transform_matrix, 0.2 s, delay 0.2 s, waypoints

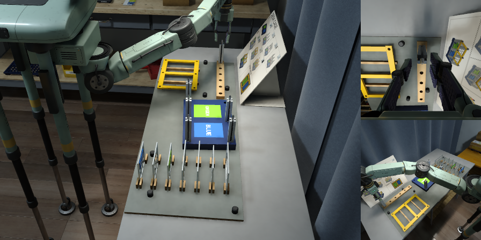R 700 452 982, -1 -1 -100, 100 0 -1, 37. Base. Camera 636 -1171 1767, -6 78 -62, 100 8 0
matrix: -0.004 1.000 -0.011 0.700 1.000 0.004 -0.011 0.452 -0.011 -0.011 -1.000 0.982; gripper: 0.037
base: 0.000 0.000 0.000

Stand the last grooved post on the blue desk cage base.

matrix: -0.004 1.000 -0.001 0.703 1.000 0.004 -0.006 0.453 -0.006 -0.001 -1.000 0.937
base: -0.001 -0.001 -0.001
